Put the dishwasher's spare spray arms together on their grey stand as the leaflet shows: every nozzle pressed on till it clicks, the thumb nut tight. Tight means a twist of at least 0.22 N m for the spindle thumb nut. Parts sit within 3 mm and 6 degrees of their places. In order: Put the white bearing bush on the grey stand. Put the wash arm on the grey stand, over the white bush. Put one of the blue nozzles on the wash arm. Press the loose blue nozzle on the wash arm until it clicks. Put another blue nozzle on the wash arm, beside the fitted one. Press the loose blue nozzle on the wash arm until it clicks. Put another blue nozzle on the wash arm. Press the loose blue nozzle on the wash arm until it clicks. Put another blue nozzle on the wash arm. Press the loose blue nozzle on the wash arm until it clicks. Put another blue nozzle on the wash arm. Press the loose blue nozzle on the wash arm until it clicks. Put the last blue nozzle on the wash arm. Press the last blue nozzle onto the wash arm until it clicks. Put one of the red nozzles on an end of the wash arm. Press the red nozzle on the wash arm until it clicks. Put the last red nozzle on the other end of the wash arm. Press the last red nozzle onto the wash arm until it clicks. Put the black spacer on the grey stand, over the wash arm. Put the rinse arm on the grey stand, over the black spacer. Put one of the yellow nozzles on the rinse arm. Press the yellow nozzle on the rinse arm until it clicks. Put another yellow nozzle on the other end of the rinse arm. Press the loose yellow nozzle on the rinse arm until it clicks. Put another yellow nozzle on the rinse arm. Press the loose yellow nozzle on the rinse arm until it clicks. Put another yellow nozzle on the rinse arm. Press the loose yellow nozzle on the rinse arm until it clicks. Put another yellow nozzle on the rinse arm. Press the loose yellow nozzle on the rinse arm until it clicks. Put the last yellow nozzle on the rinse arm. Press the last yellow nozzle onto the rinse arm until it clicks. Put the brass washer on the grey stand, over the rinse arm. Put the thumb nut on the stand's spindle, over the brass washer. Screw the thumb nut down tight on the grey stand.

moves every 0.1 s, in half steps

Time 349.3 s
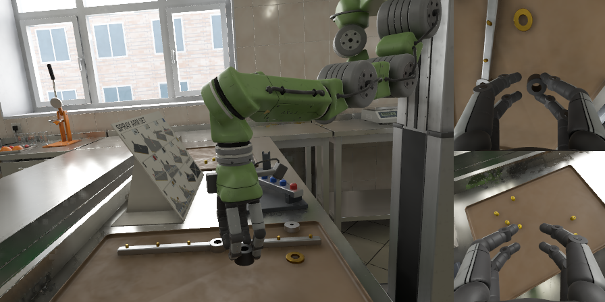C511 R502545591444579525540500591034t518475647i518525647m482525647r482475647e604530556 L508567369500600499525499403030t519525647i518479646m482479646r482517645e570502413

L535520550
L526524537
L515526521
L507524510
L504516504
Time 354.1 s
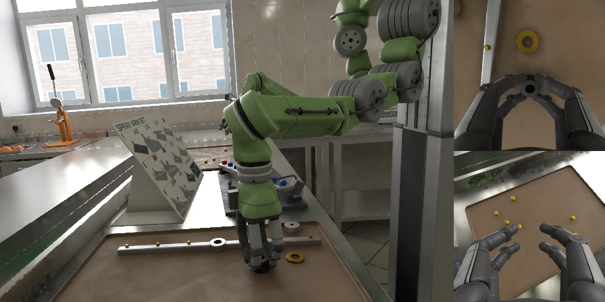C511 R502545591444579525540500591034t518475647i518525647m482525647r482475647e604530556 L515576372500600500525500403008t519514645i518489644m482489645r482511645e577511418

Lt500491496i500515493m500515493r500484492
Lt499497499i500507497m500506497r500493497
Lt499499500i500505499m500504499r500495499
Lt499499500i500503499m500502499r500496499
Lt500499500m500503499
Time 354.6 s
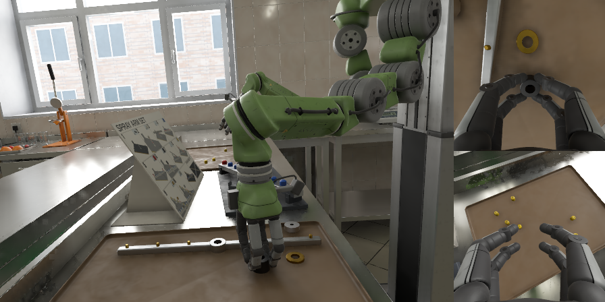C511 R502545591444579525540500591034t518475647i518525647m482525647r482475647e604530556 L515576372500600500525500403010t519515646i518489645m482489645r482512645e577511418

Lt500499500i500502499m500501500r500497499
Lt500501500i500501500m500501500r500499500
Li500499500m500499500
L502484504
L504460508r500500499
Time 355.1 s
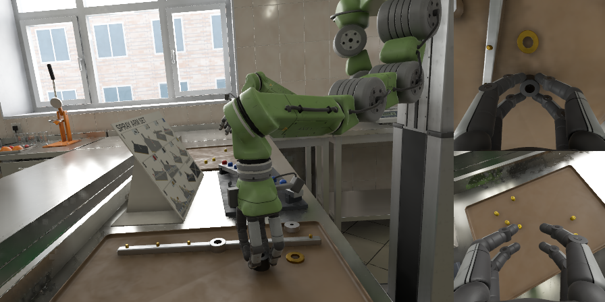C511 R502545591444579525540500591034t518475647i518525647m482525647r482475647e604530556 L515573372500600500525500403013t519516646i518487645m482487645r482513646e578511418

L506446528500502500500t500499500i500502500m500501500r500498499
L508448562502506500500t500497499i500505498m500504499r500495498
L505454588502508498500t500494498i500509497m500508497r500491497
Re498502500 L502458598500508498500i500510496m500509497r500490496e517490549
L500460602500510500500i500508497m500507497r500492497
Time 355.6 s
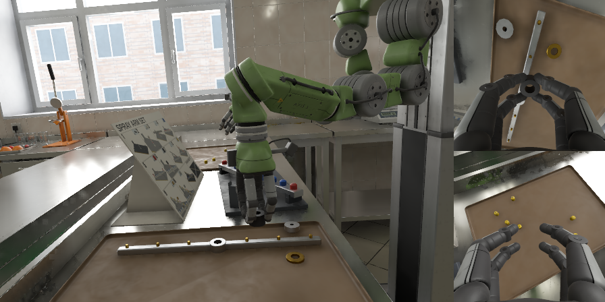C511 R502544591444579525541500591034t518475647i518525647m482525647r482475647e604530556 L515560392500600499519499402010t519514645i518488645m482489645r482512645e582509427

L500464602502510500500t500497499i500506498m500505498r500494498
L500468602502510498500t500499499i500503498m500502499r500496498
L498466602502512498500i500502499m500501500r500498499
L500468602502512498500t499500500i500501499m500499500
L500470602502512498500t500498500i500504499m500503499r500496499
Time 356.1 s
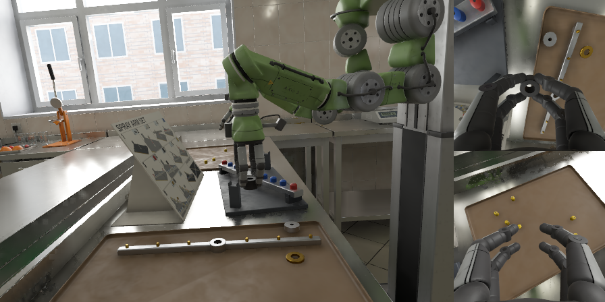C511 R502545591444579525541500591034t518475647i518525647m482525647r482475647e604530556 L515551419500600499509499400012t519515645i518487645m482488645r482512645e587507439

L500472604502514498500t500495498i500509496m500508496r500490496
L500472604502514500500t500493498i500511496m500510496r500489496
L502474604502514500500t500495498i500509497m500508497r500491496
L504476604502516498500t500496499i500507498m500506498r500492497
L504478604502516498500t500498499i500505498m500505498r500494497
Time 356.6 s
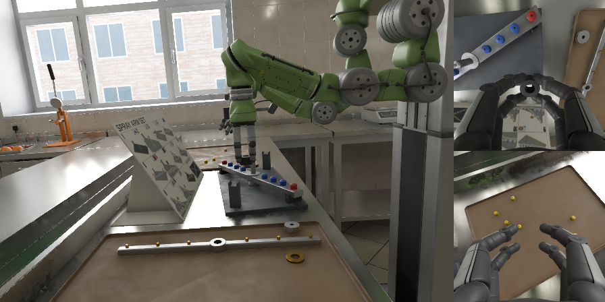C511 R502545591444579525540500591034t518475647i518525647m482525647r482475647e604530556 L515544447500600499495499400010t519514645i518488645m482489645r482511645e589505449

L504480604502516500500t500499499i500504498m500503499r500496498
L506482602502516500500t499500500i500502499m500501500r500498499
L510484604502518500500t499501500i500501500m500499500r500499500
L516494599502518500500t500499499i500503499m500502499r500496498
L521504593502518500500t500498499i500504499m500503499r500495498
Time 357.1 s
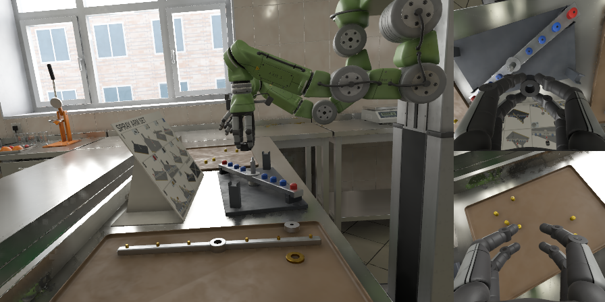C511 R502545591444579525540500591034t518475647i518525647m482525647r482475647e604530556 L517541475500600499479500402011t519515645i518488645m482488645r482512645e588503458

L528514570502514500500t500497499i500505498m500505498r500494498
L532524540502508500500t500494498i500509496m500509496r500490496
L527524516502504500500m500508497r500491497
Lt500496499i500508497
Li500507498m500506498r500492497
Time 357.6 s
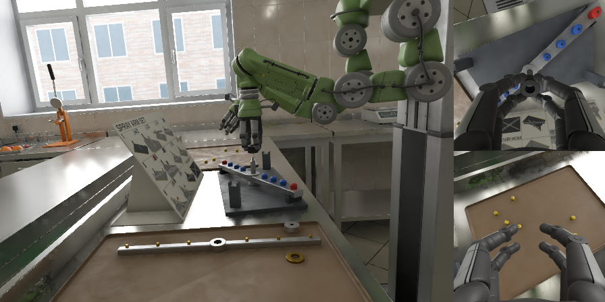C511 R502545591444579525540500591034t518475647i518525647m482525647r482475647e604530556 L523546484500600500473500404010t519514645i518488645m482489644r482512645e592507461

Lt500497499i500506498m500505498r500493497
Lt500498499i500505498m500504499r500494498
Li500504498m500503499r500496498
Lt499499500i500503499m500502500r500496499
Li500502499r500497499
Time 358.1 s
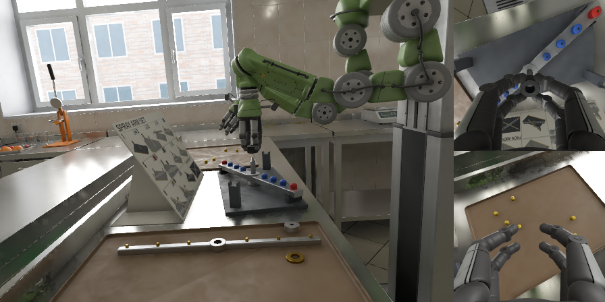C511 R502545591444579525540500591034t518475647i518525647m482525647r482475647e604530556 L522546484500600500473500404011t519515645i518488645m482488645r482512645e592507461

L502500496i500503499m500502499r500496499
hold
Lt500500499i500501500m500501499r500498499
Lt500501500m500500499
L502500500i500500501m500499500r500499499
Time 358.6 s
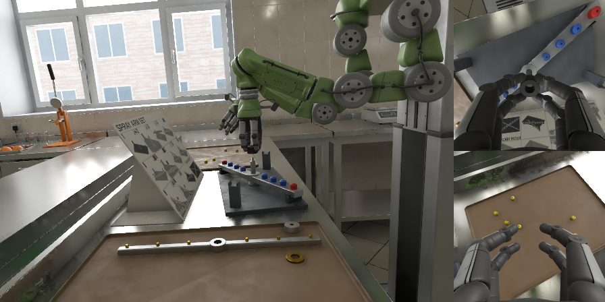C511 R502545591444579525540500591034t518475647i518525647m482525647r482475647e604530556 L522546483500600500473500404012t518515645i518487645m482488645r482512645e592507461

L502508502t500498500i500503499m500503499r500496499
L502516502t500495498i500508497m500507498r500493497
L502520502i500509496r500492497
L502520500i500507497m500505498r500494497
L502530498t500498499i500505498m500503499r500495498
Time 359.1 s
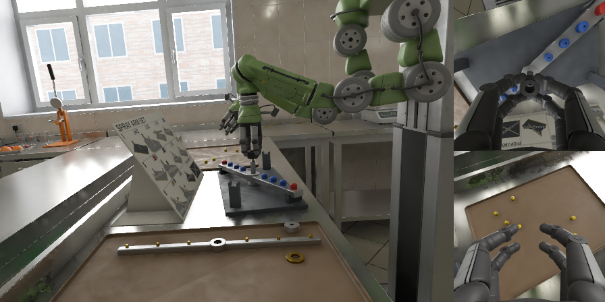C511 R502545591444579525540500591034t518475647i518525647m482525647r482475647e604530556 L522551484500600500473500404010t519514645i518488645m482489644r482512645e592510461

L504542498
L502546500500500502500i500504498
L502546500t500497499i500506498m500505498r500494498
L504532500t500495499i500508497m500507498r500491497
L504518498t500494498i500510496m500509496r500489496
